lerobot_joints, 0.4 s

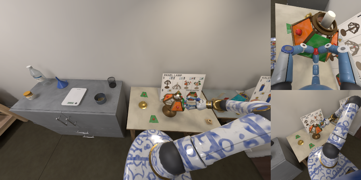R joints 77 50 29 96 30 66 -35, 437 -238 195, 41 70 -59, 82 -56 -10, 13, tips 0 -14 131, 12 7 131, -13 7 131. Torso joints 590. Base. Camera 18 153 832, 66 2 -75, 3 -100 0
{"j1.pos": 76.9, "j2.pos": 50.4, "j3.pos": 28.6, "j4.pos": 95.6, "j5.pos": 29.7, "j6.pos": 65.6, "j7.pos": -34.9, "grip.pos": 9, "thumb_x.pos": 0.0, "thumb_y.pos": -14.5, "thumb_z.pos": 131.4, "index_x.pos": 12.2, "index_y.pos": 7.3, "index_z.pos": 131.5, "middle_x.pos": -12.5, "middle_y.pos": 7.0, "middle_z.pos": 131.4, "t1.pos": 590.0, "forward.pos": 0.0, "left.pos": 0.0, "turn_left.pos": 0.0}

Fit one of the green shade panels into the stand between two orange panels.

{"j1.pos": 76.6, "j2.pos": 50.7, "j3.pos": 28.7, "j4.pos": 96.0, "j5.pos": 29.8, "j6.pos": 64.8, "j7.pos": -35.1, "grip.pos": 0, "thumb_x.pos": 0.0, "thumb_y.pos": -7.5, "thumb_z.pos": 127.4, "index_x.pos": 1.2, "index_y.pos": 0.3, "index_z.pos": 123.5, "middle_x.pos": -1.6, "middle_y.pos": 1.0, "middle_z.pos": 124.3, "t1.pos": 590.0, "forward.pos": 0.0, "left.pos": 0.3, "turn_left.pos": 0.0}
